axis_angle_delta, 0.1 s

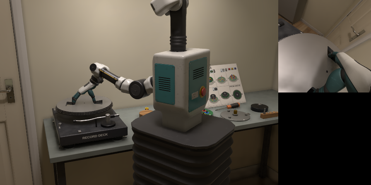R 677 -75 139, 3 -2 -100, 62 78 0, 96, tips 18 -5 124, 20 115 117, 4 113 121, -12 113 118, -28 108 100. Base. Camera -631 1002 716, 61 -73 -29, -77 -64 -1

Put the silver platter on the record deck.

position: 0.0 0.0 0.3; rotation: 0.38 -0.91 0.14 0.3; gripper: 8.9; thumb: 0.0 4.9 -0.3; index: 0.0 -2.1 0.6; middle: 0.0 -1.5 0.2; ring: 0.0 -0.7 0.2; little: 0.0 0.1 -0.1
base: 0.0 0.0 0.0
